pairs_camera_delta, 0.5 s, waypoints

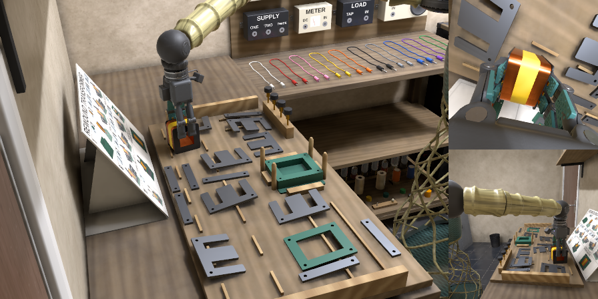R -118 -65 1391, 5 86 50, 42 44 -79, 59. Camera 728, -5 -86 -51

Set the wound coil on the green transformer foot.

position x=+22 y=-50 z=-47 rotation rx=-0.6 ry=+1.2 rz=+0.4 grip=-11
